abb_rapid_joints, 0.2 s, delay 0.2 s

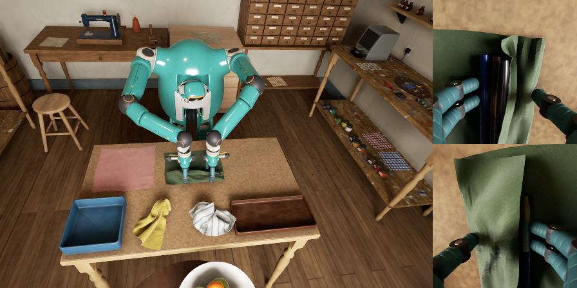R joints 82 31 -78 74 83 -79 -121, 511 -62 21, 0 0 -100, -100 1 0, 63, tips 0 -41 146, 12 39 147, -12 39 147. L joints 103 30 -114 74 -66 55 56, 510 63 20, 0 -2 -100, 100 1 0, 64, tips 0 42 146, 12 -39 147, -12 -39 146. Torso joints 487. Base. Camera 1316 -81 1000, -71 14 -69, 13 99 7
T_ROB_R: MoveAbsJ [81.7,31.3,-77.9,73.8,82.7,-78.9,-120.7], vmax, fine, tool0;
T_ROB_R: g_MoveTo 63.1;
T_ROB_R: Set_thumb [0.0,-41.2,145.6];
T_ROB_R: Set_index [11.5,38.9,146.5];
T_ROB_R: Set_middle [-11.5,39.2,146.7];
T_ROB_L: MoveAbsJ [102.6,29.6,-114.1,74.2,-66.3,54.5,55.5], vmax, fine, tool0;
T_ROB_L: g_MoveTo 63.9;
T_ROB_L: Set_thumb [0.0,41.8,145.7];
T_ROB_L: Set_index [11.5,-39.3,146.6];
T_ROB_L: Set_middle [-11.5,-39.2,146.5];
Set_torso [487.1];
Set_base [0.0,0.0,0.0];

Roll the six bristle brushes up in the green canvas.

T_ROB_R: MoveAbsJ [81.9,31.0,-77.9,72.8,82.8,-78.9,-121.2], vmax, fine, tool0;
T_ROB_R: g_MoveTo 44.9;
T_ROB_R: Set_thumb [0.0,-34.9,144.6];
T_ROB_R: Set_index [11.5,33.1,145.6];
T_ROB_R: Set_middle [-11.5,33.5,145.8];
T_ROB_L: MoveAbsJ [102.5,29.6,-114.0,73.7,-66.2,54.7,55.2], vmax, fine, tool0;
T_ROB_L: g_MoveTo 46.6;
T_ROB_L: Set_thumb [0.0,35.7,145.7];
T_ROB_L: Set_index [11.5,-39.1,146.7];
T_ROB_L: Set_middle [-11.5,-39.3,146.6];
Set_base [-0.2,-0.2,0.0];
